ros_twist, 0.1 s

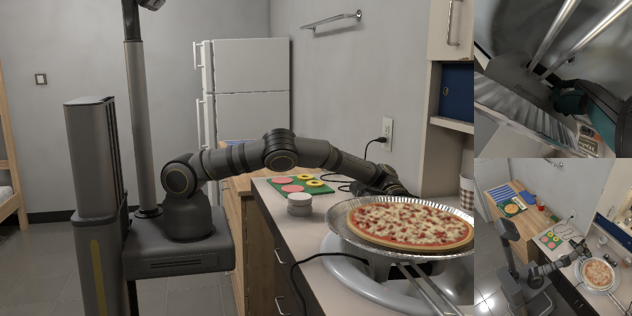R 559 -256 126, -18 -93 31, 15 -34 -93, 0, tips 27 65 79, 25 92 102, 5 34 54. Base. Camera 74 -1022 493, 12 96 -24, 99 -13 -3

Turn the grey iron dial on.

twist: {linear: {x: 0.023, y: -0.019, z: 0.000}, angular: {x: 0.00, y: 0.00, z: 0.00}}
gripper: {position: 0.000}
thumb: {thumb_x: 0.000, thumb_y: 0.000, thumb_z: 0.000}
index: {index_x: 0.000, index_y: 0.000, index_z: 0.000}
middle: {middle_x: 0.000, middle_y: 0.000, middle_z: 0.000}
cmd_vel: {linear: {x: 0.000, y: 0.000}, angular: {z: 0.00}}
